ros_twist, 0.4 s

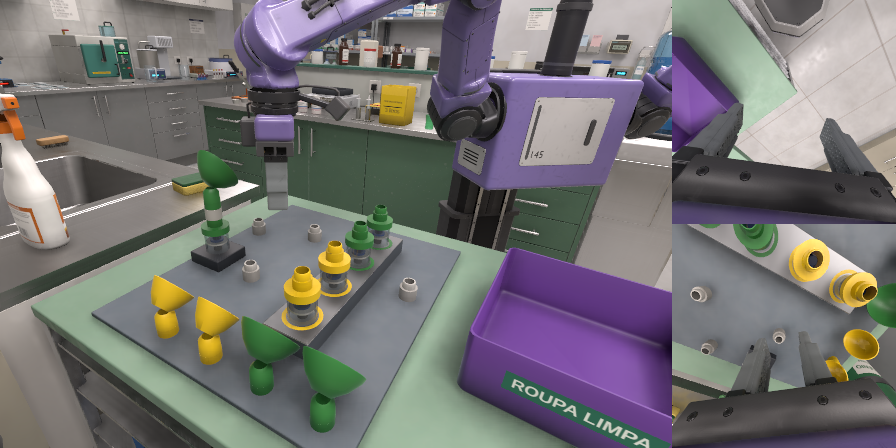R 300 -644 169, 0 0 -100, 100 -8 0, 36. L 423 18 282, 0 0 -100, 0 100 0, 94. Base. Camera 810 -666 371, -88 19 -44, 20 98 4

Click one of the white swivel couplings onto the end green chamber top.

right_twist: {linear: {x: -0.223, y: -0.039, z: -0.002}, angular: {x: 0.00, y: -0.02, z: -0.12}}
right_gripper: {position: 0.036}
left_twist: {linear: {x: 0.000, y: 0.000, z: 0.000}, angular: {x: 0.00, y: 0.00, z: 0.00}}
left_gripper: {position: 0.094}
cmd_vel: {linear: {x: 0.000, y: 0.000}, angular: {z: 0.000}}
